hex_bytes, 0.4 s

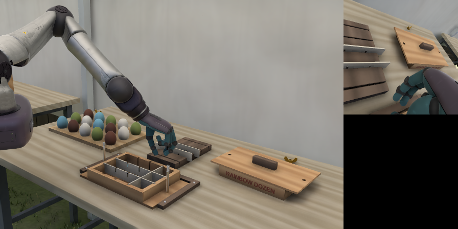R -22 442 1045, 5 100 0, 99 -5 12, 16, tips 15 32 125, 23 63 125, 6 63 125, -10 41 65, -22 40 59. Base. Camera 515, 1 29 96, 100 -3 0

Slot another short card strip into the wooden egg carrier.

B37A43838870833181D5B8008008008008008008008008008007F4808800800800800800800
